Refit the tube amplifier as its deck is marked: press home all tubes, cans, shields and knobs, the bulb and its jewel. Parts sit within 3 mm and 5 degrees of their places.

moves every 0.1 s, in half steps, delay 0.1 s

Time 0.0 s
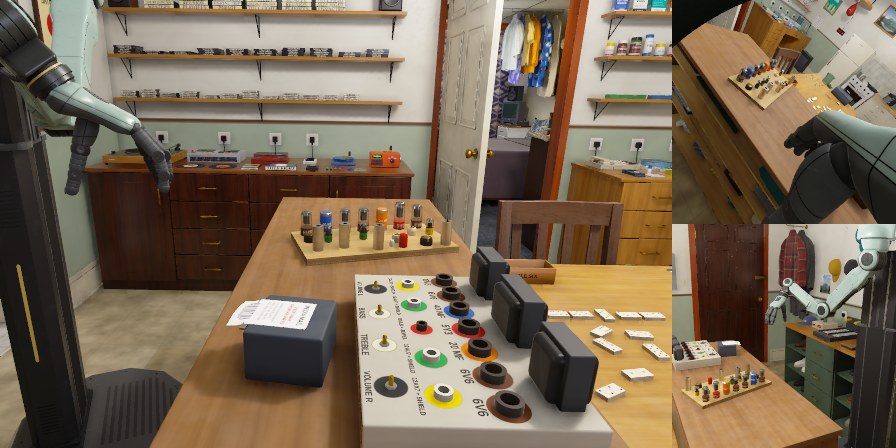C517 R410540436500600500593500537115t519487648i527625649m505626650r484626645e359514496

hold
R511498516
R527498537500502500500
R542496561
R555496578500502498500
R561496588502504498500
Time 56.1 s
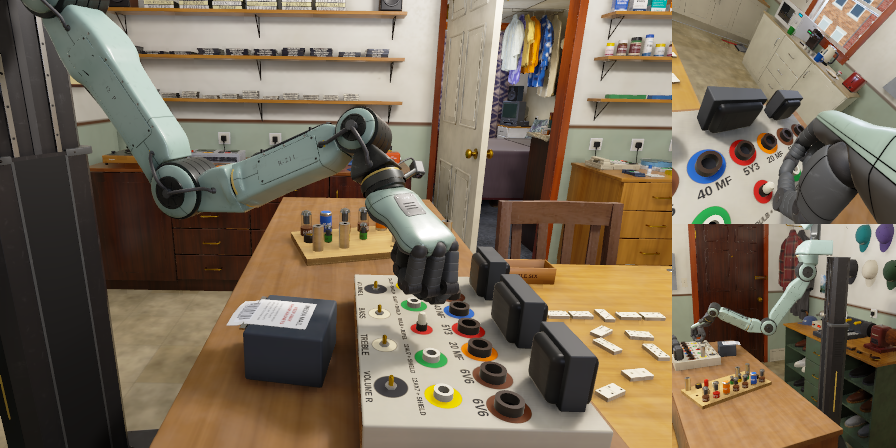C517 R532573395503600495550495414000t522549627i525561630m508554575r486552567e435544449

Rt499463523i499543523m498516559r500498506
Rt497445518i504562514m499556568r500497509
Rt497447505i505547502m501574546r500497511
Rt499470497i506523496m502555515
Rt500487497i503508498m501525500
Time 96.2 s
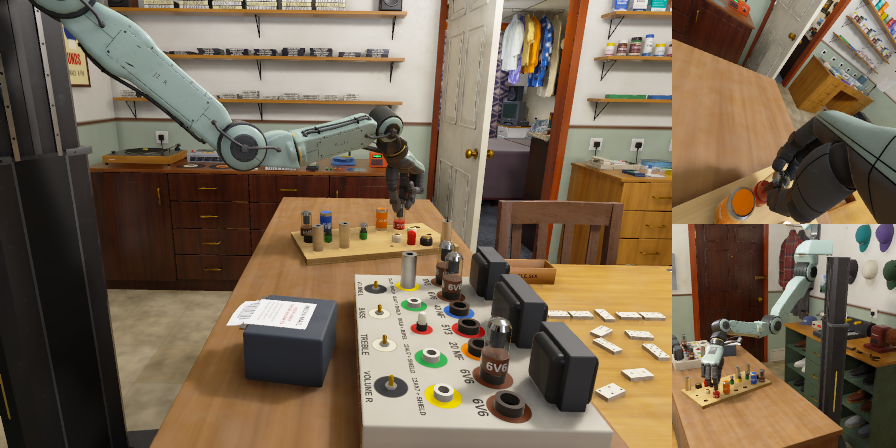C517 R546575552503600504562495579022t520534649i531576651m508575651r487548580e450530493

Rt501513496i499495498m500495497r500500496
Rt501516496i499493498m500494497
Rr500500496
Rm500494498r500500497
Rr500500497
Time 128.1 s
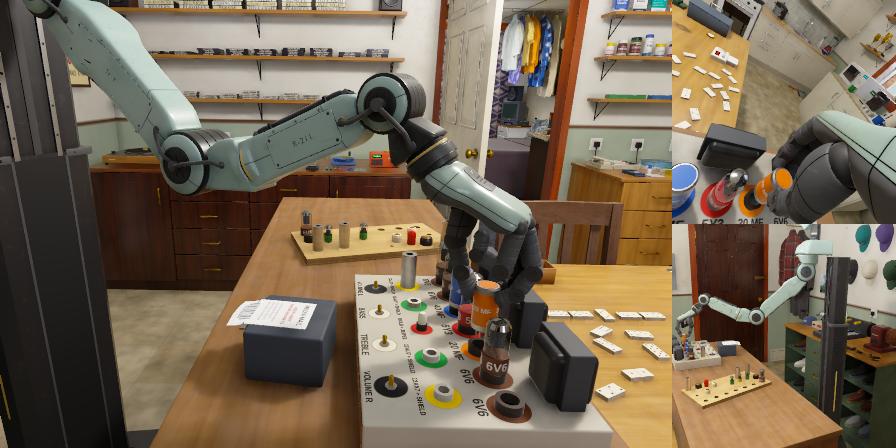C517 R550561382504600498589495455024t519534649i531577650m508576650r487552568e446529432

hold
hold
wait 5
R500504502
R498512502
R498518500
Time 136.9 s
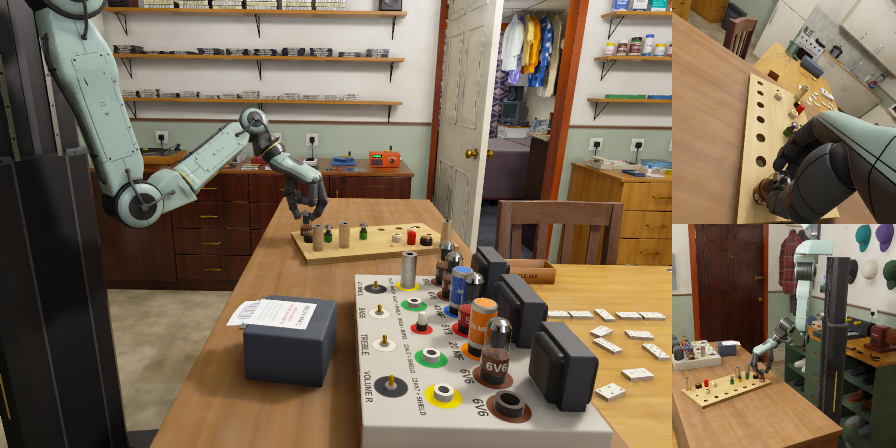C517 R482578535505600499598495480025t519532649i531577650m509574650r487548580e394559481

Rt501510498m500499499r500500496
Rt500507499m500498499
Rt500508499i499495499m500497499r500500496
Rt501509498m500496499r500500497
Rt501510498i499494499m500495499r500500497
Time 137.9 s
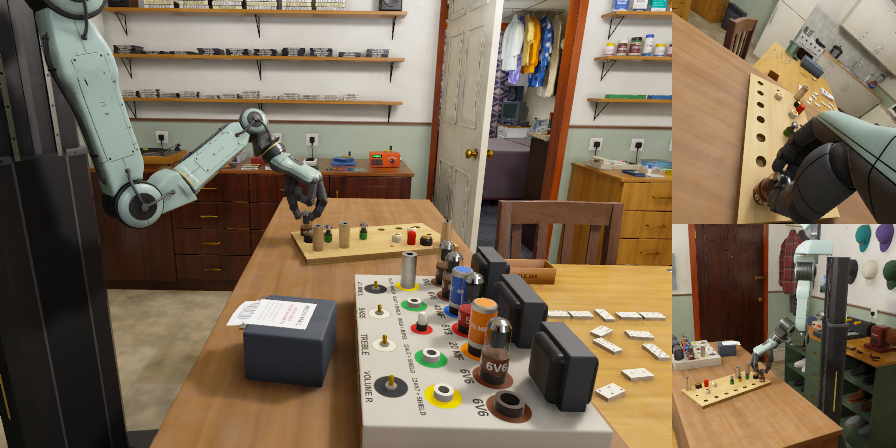C517 R482578535505600499598495480021t519534648i531574650m508574650r487549571e394559481

R513434468500502500500t502513497i499493498r500501498
R522430441500506500500r500502499
R529438421500508500500t502514497i498492498m500494498
R533450411500508500500
R535458405498508500500
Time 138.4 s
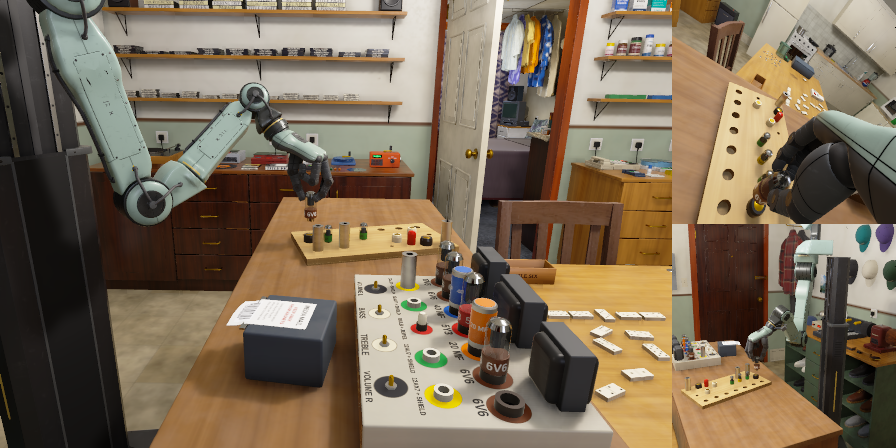C517 R487562523505600499597495476021t519534649i531574650m508574650r487552568e400558483

R537464403498508500500t502514496
R537470403498508500500
R537472401498508500500
R537474401500508500500
R537478401500508500500
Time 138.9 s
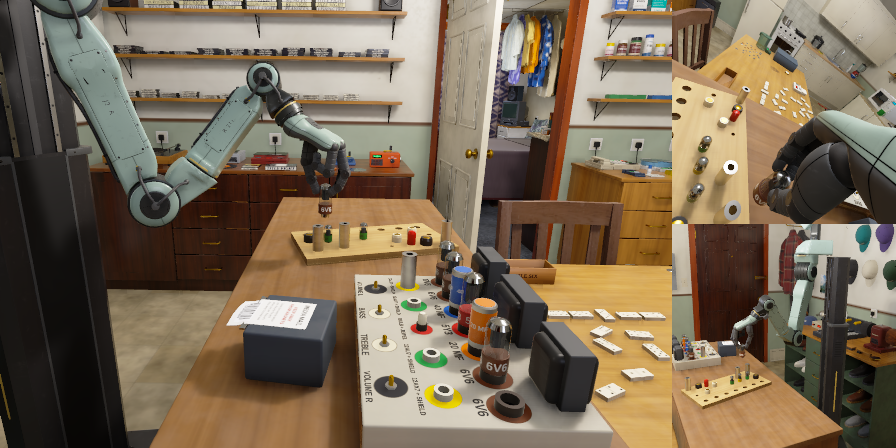C517 R497552496505600499595495469021t519534648i531575650m509574650r487552568e407557479

R537480401498508498500
R537480399498508498500
R537482399498508500500
R537482399498508500500
R537484399498508498500
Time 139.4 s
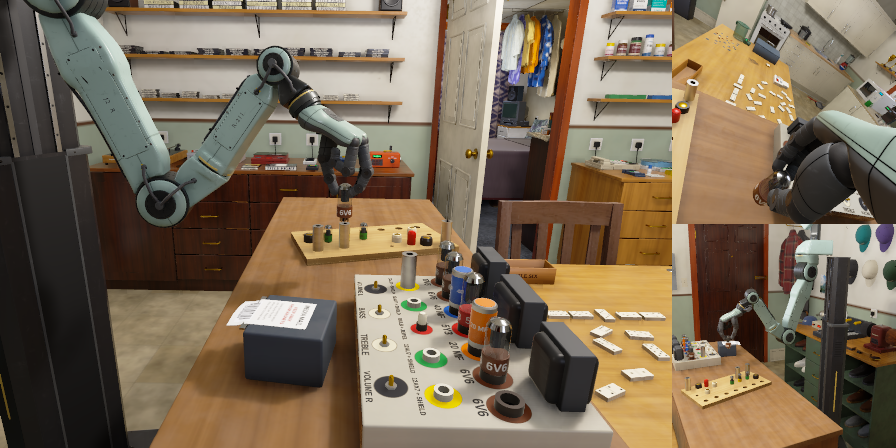C517 R507547468504600499593496463021t519534648i530575650m509574650r487552568e417554471

R537486399498508498500
R539488399500508498500
R539488399500508500500
R537490399498506500500
R537490401498506498500
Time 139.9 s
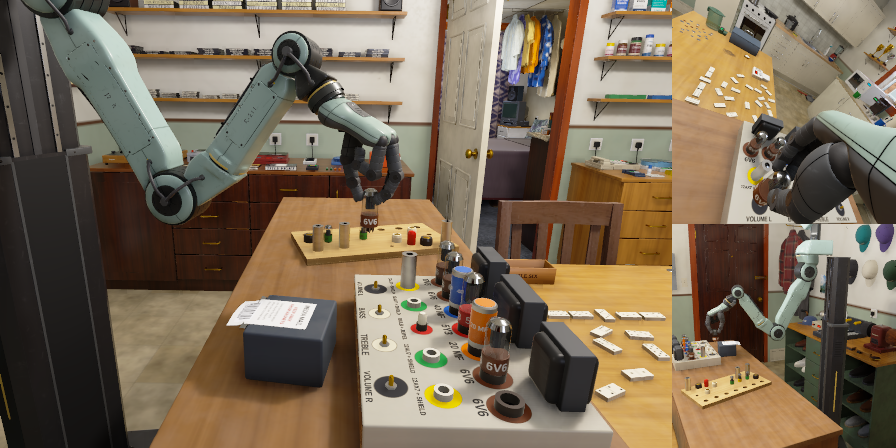C517 R517543439504600499590496456021t519534648i530575650m509574650r487552568e428549460

R537492401498508498500
R539492399498508498500
R539494399500508498500
R539496399500508498500
R539498399498508498500
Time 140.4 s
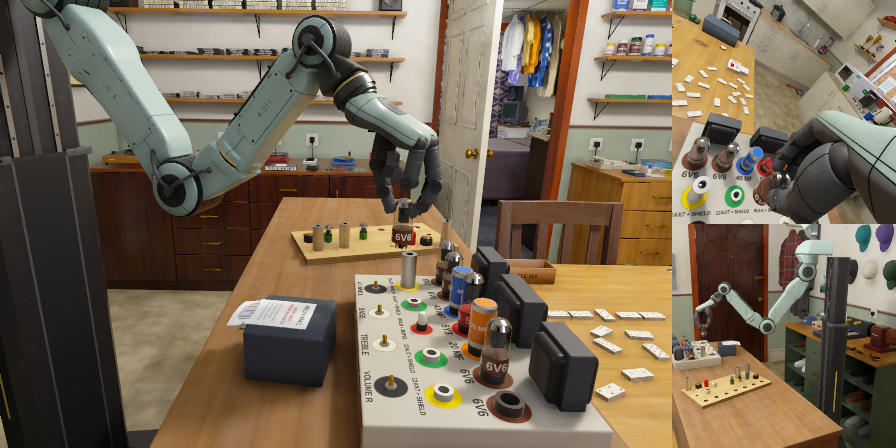C517 R528541411504600498587496450021t519534648i530575650m509574650r487552568e437542446

R539498399498508498500
R539500399498508498500
R539502401498508498500
R539506401498508498500
R539510401498508498500
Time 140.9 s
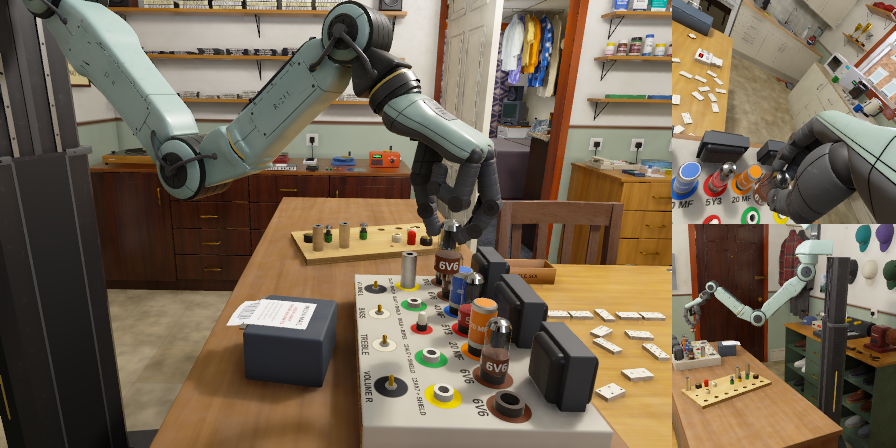C517 R538541382504600498583496444021t519534648i530575650m509574650r487552568e445530432

R537516405498510498500
R535522411498510498500
R530542429498506498500
R520568451498504498500
R511576478
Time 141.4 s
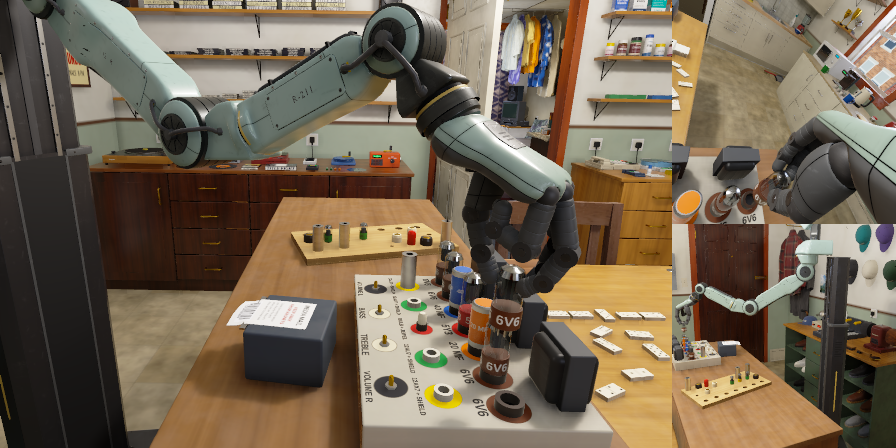C517 R548547357503600498578496438021t519534648i530575650m509574650r487552568e451515420

R506564494
R502542504
hold
hold
hold
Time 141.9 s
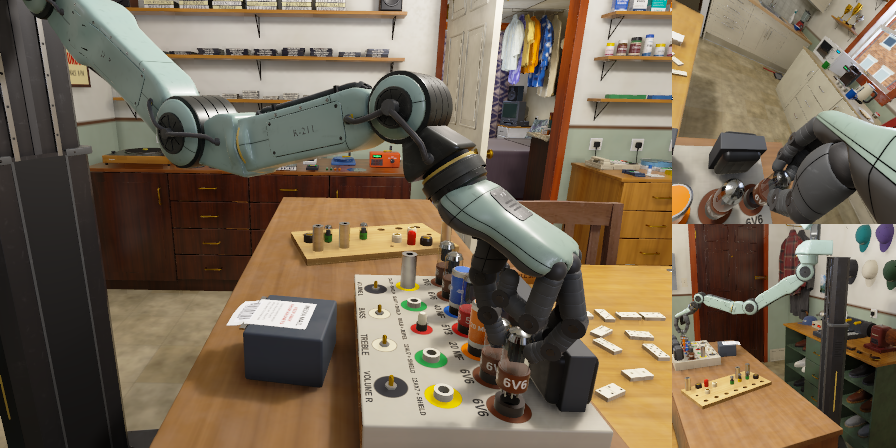C517 R549561354504600497578495437021t519534648i530575650m509574650r487552568e450516420

hold
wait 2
R502500502
hold
hold
R500506502
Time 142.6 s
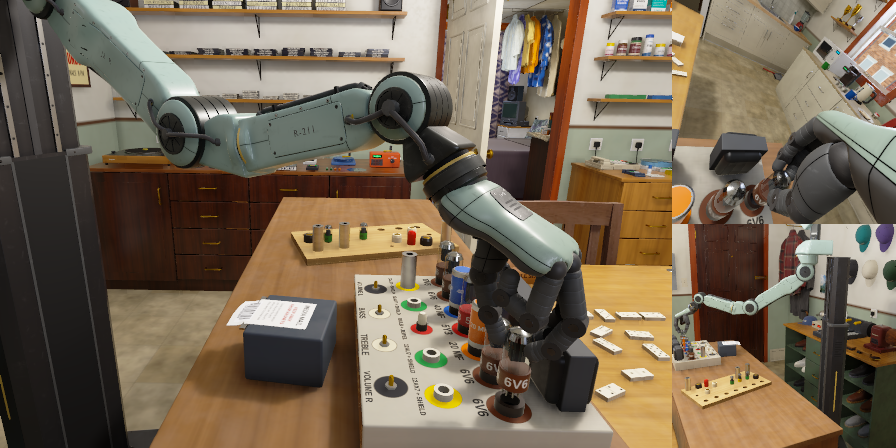C517 R549561354504600497578495437021t519534648i530575650m509574650r487552568e451516420

R500510502
R500516502
R500518500
R500516498
R498512498
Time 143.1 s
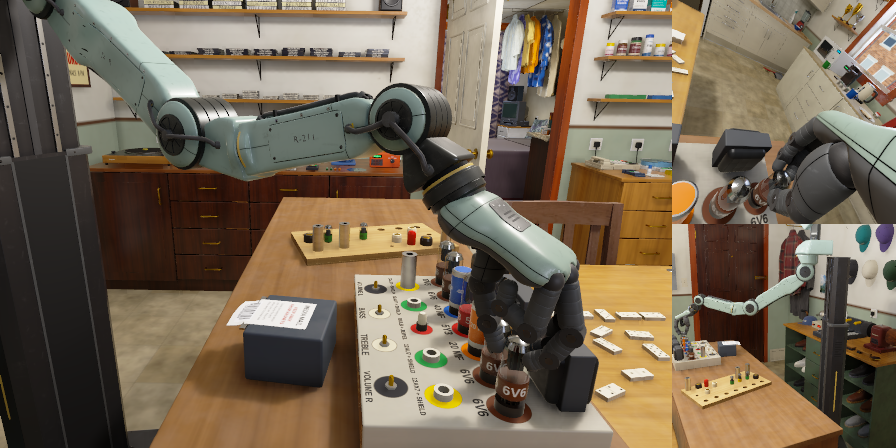C517 R549564354504600497578495437021t519534648i530575650m509574650r487552568e450517420

hold
R500504500
hold
hold
R500510500t501518495i499490497m499492497
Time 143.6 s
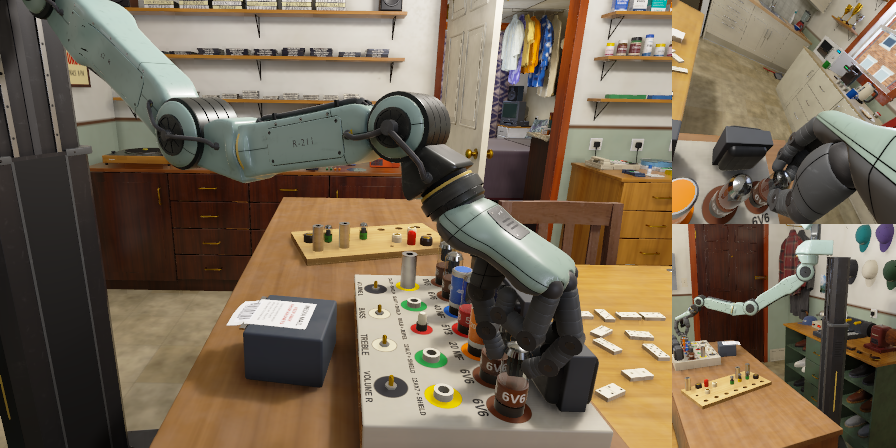C517 R549566354504600497578495437021t519534648i530575650m508574650r487552568e450517420

R500518500t503529490i498484494m499487494r500499501
R498528500t504536486i497481493m499484492
R500536500t504537486r499500500
R500538500m499484493
R500534500t505536486
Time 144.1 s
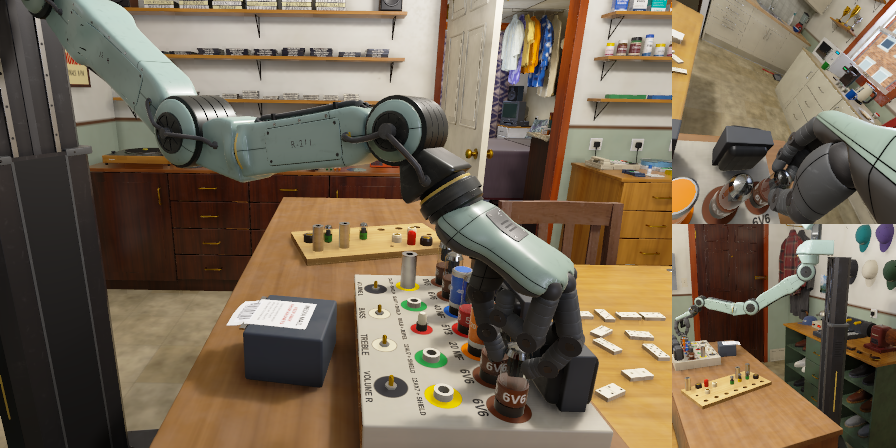C517 R549566354505600496578494437019t519535648i531573650m508573649r486552568e450516420

R500526500
R500514498
R500510498
R500506498
hold
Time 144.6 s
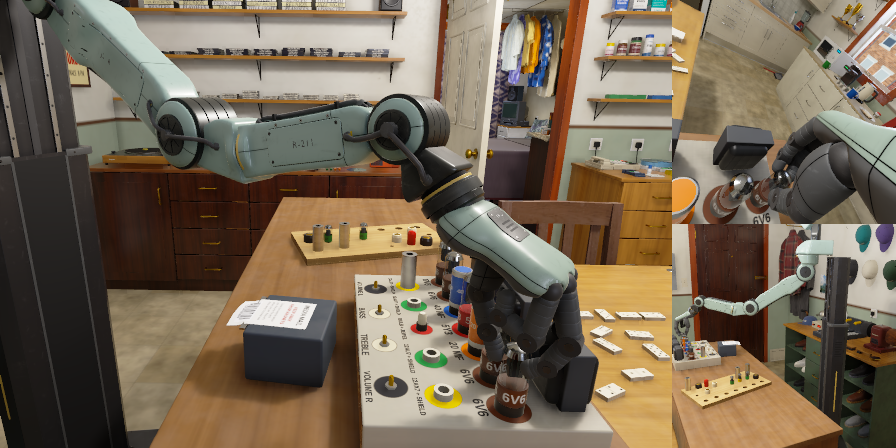C517 R549566354504600497578495437019t519535648i531574650m508573649r486552568e450517420

hold
R500504498t502519494i499491497m499492496
R500500498t500501500i500499500m500499500
R500498498t500499500i500501500m500501500
R500492498
R500472500t500500499i499501500m500501500
R498450506i500501500m500501500
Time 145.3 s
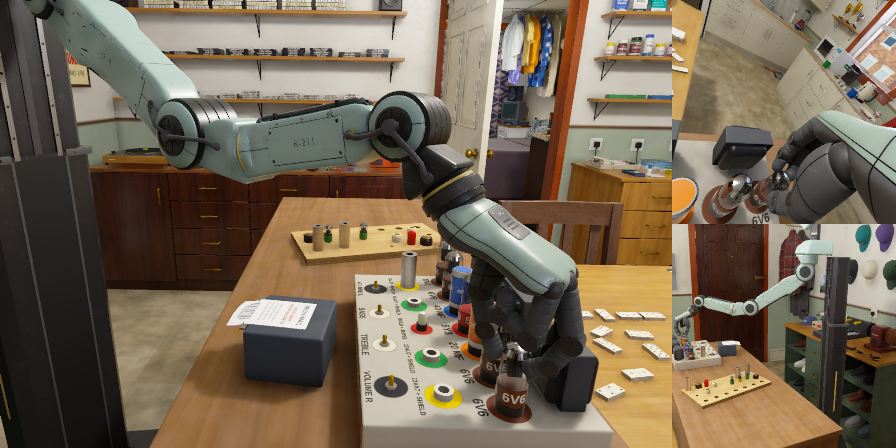C517 R549565354504600497578495437024t519532649i531575650m508574649r486552568e450517420

R493450534t500497500i500505500m500505500r500500501
R490464568t500497500i500505500m500506500r500498505
R489478592t500499501i500504500r501497508
R485488601r501497508
R481496605m500501500r501499506
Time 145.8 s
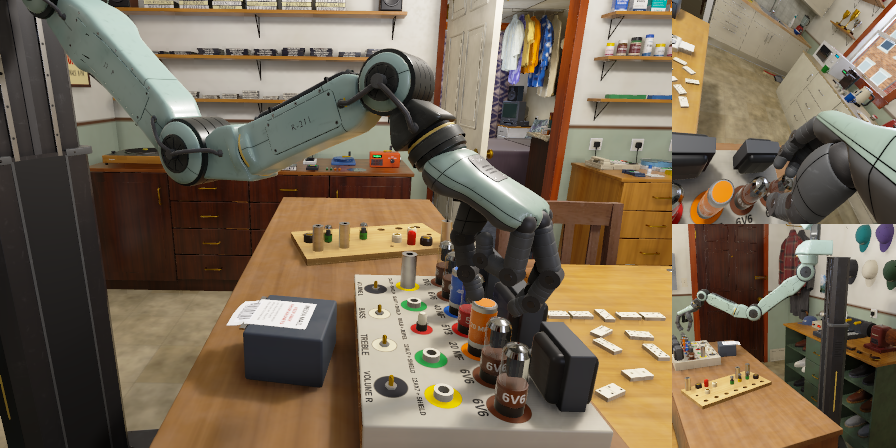C517 R547554369504600496578494437031t519530649i531581650m508580649r486549574e448524427

R481500605
R481504605r500500502
R483504605500498502500
R483504605
R483506605
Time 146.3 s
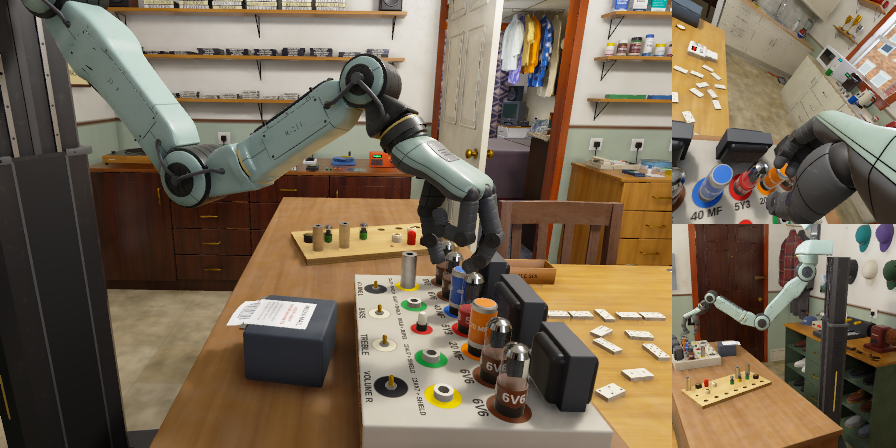C517 R542554398505600496578494438031t519531649i531581650m508581650r487548579e442537442

R483508605
R482508607
R482508607
R483508605502498500500
R483510605
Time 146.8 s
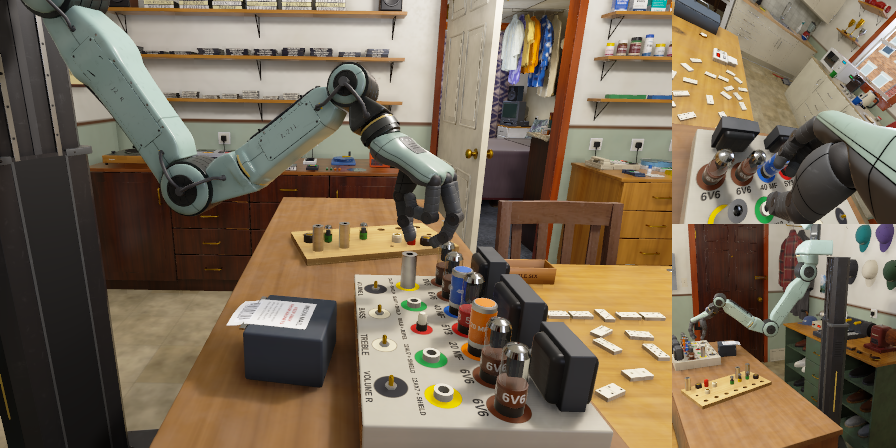C517 R537556426505600496578494438031t519531649i531581650m508581650r487548579e436544456

R483510605
R483510605
R481512603
R483510603
R483512603
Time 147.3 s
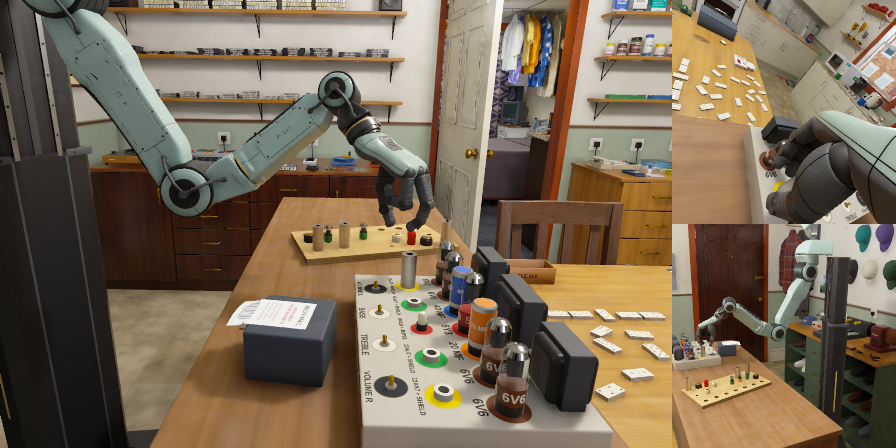C517 R532558455505600496578494438031t519531649i531581650m508581650r487548579e430548469

R483512603502498502500
R483512603
R481514601
R481514601
R483514603
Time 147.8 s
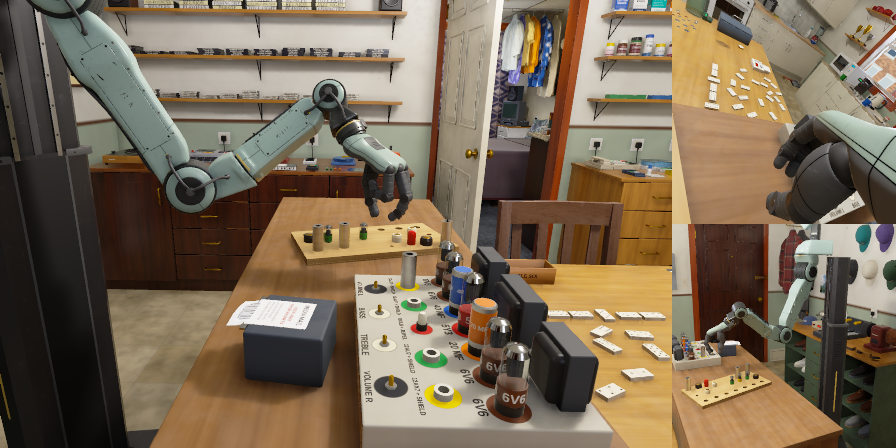C517 R527562484505600497579494439031t519531649i531581650m508581650r487548579e426550480

R483516601
R483518601500498500500
R483518601
R483522599
R485526595
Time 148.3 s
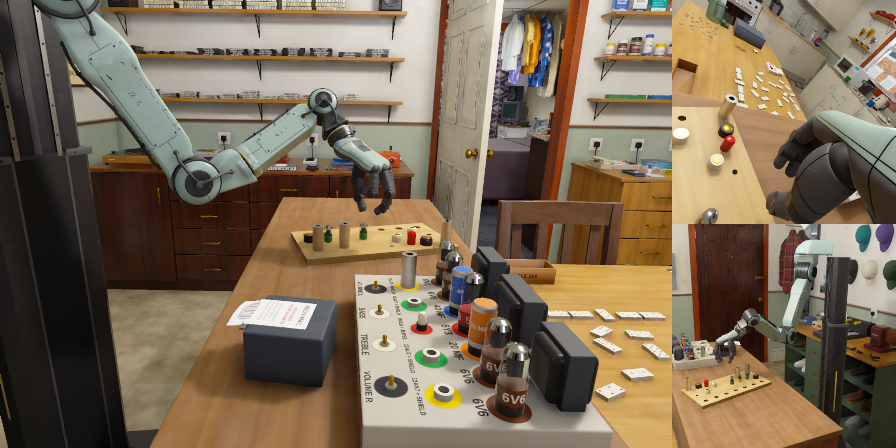C517 R522567512505600496579494439031t519531649i531581650m508581650r487548579e425548491

R487528576
R490528552
R495520526
hold
hold
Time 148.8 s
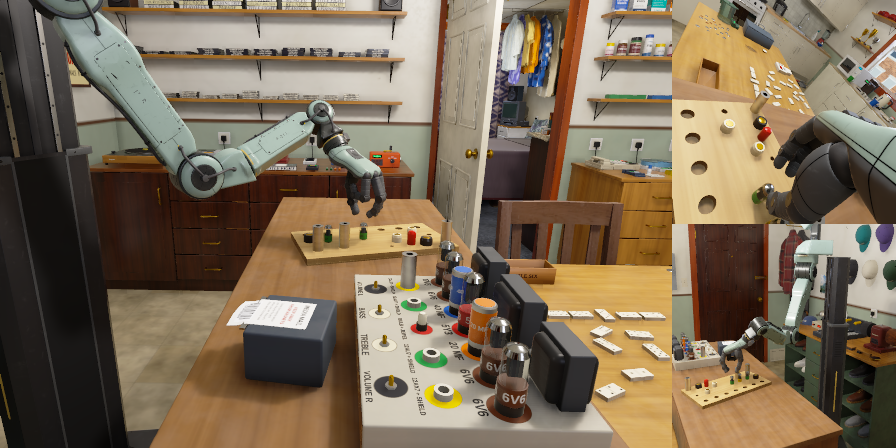C517 R520573527505600496579494439031t519531649i531581650m508581650r487548579e424547498

hold
R500500500
hold
R498500500
R498500498
hold
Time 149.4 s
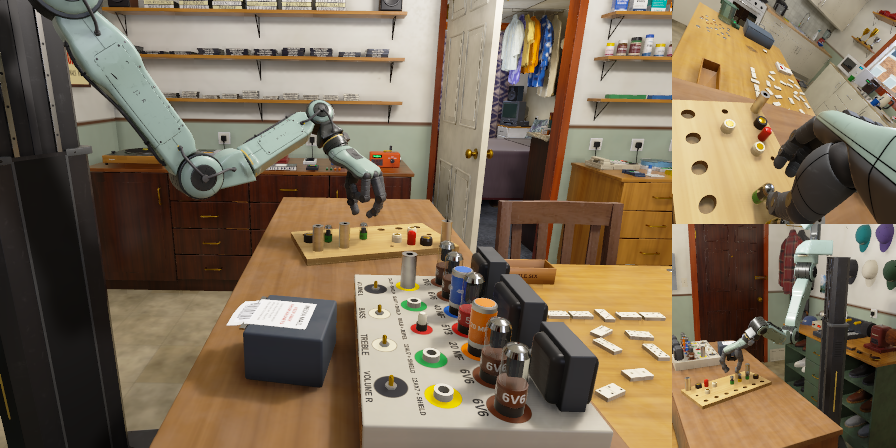C517 R519573527505600497579494439031t519531649i531581650m508581650r487548579e424547498

hold
hold
R500522498t500504500i500496500m500498501
R500542498t500506500i500494500m500496501
R500544498t500506500i500494500m500495500
R500532500t500506500i500494500m500494500
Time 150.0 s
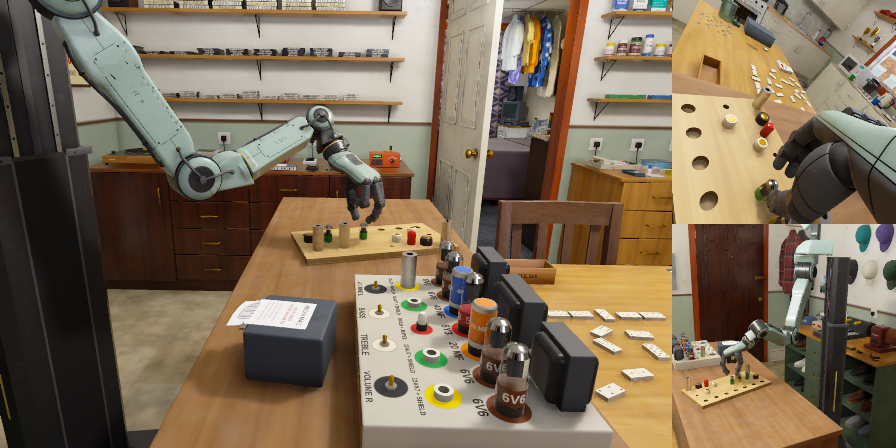C517 R519578527504600497579495439025t519534649i531578650m508579650r487548579e422548497

R500520500t500505500i500494500m500494500
R500510500t500505500i500494500m500494500
Rt500501499i500498499m500494499
Rt501505499i499498499m500498499
Rt501511497i499496498m500497498r500500498
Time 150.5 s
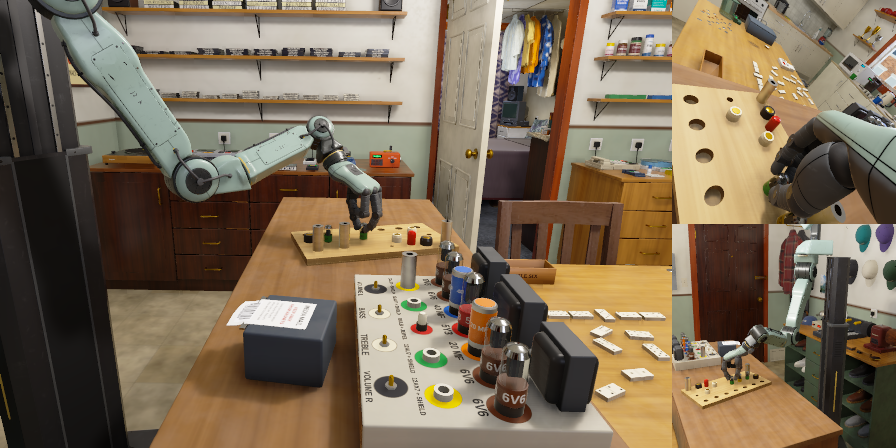C517 R519583527505600497579494439013t519539649i531570650m508571651r487548579e421548496

Rt501513497i499495499m500497498r500500496
Rm500496498
Rt501511497r500500496
Ri499494498r500500497
Rr500500497
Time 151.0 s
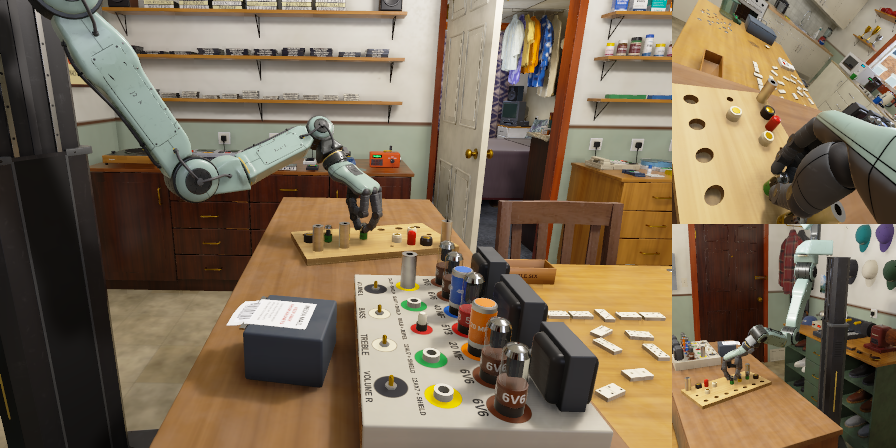C517 R519583527505600497579494439011t519541649i531571650m508571650r487548575e421548496

R500496500m500495498r500501497
R500474496t501511496r500501497
R502448490t501512496r500501497
R505428468r500501497
R506422444500504502500i498494498
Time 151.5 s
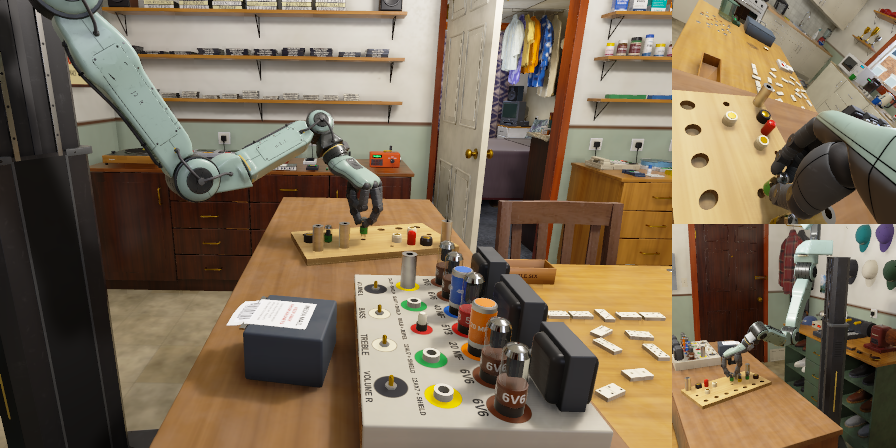C517 R520577526505600497579494439011t519541649i531570650m508571650r487549570e422548496

R509430424500506502500t502513496m499494497r499502498
R511442412500504500500t502514496i498493498m499493497
R513452404500504500500
R513460400498506500500
R513466398498506500500i499492497
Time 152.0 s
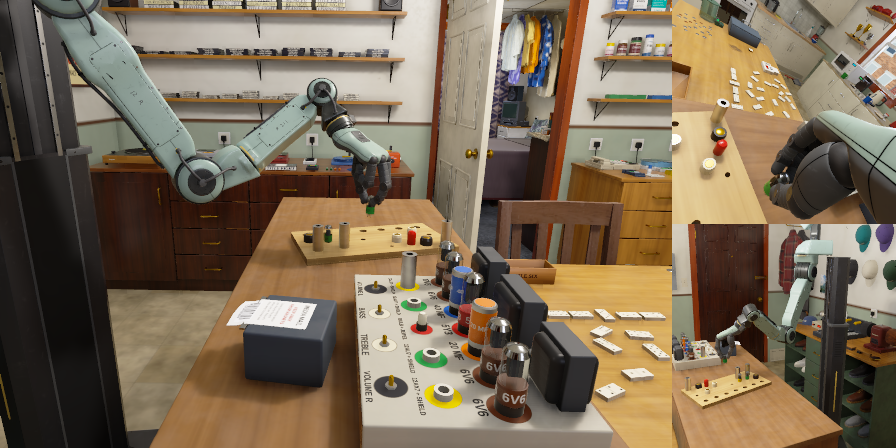C517 R522560505504600498577495437011t519541649i531570650m508571650r486552567e427548490

R513472396498506500500
R513476396500506500500
R512480394500506500500
R512486392498506500500
R514490391498506500500
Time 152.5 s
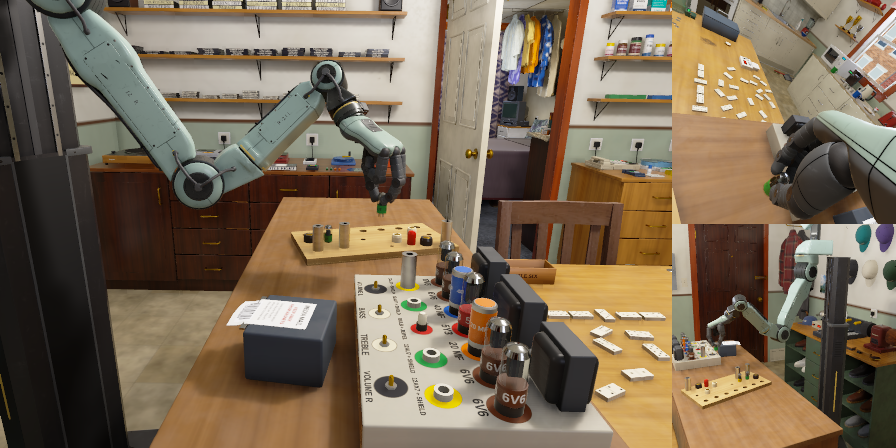C517 R526552476504600497574495432010t519541649i531570650m508571650r486552567e431547479

R514494393498506500500
R512498392500506500500
R512504392500506498500
R512508394498506498500
R513518396498506500500
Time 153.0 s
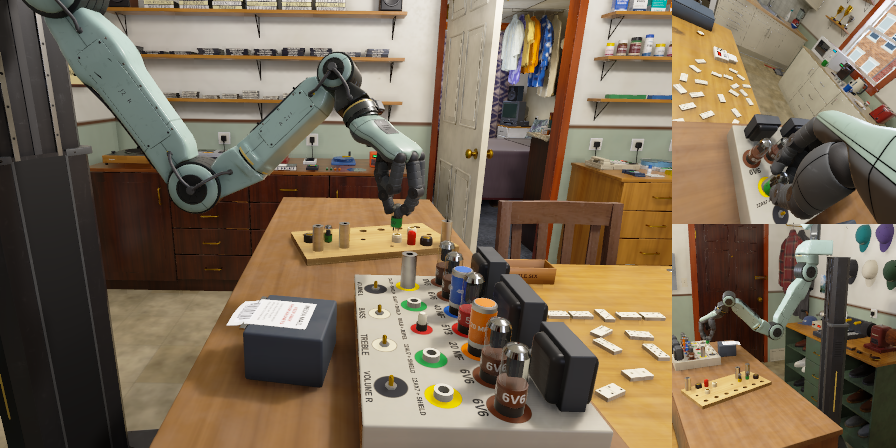C517 R529551445503600497570496429010t519541649i531570650m508571650r486552567e434546467

R513526398498506500500
R511542408500506498500
R509556420500506498500
R504560448
R501552478
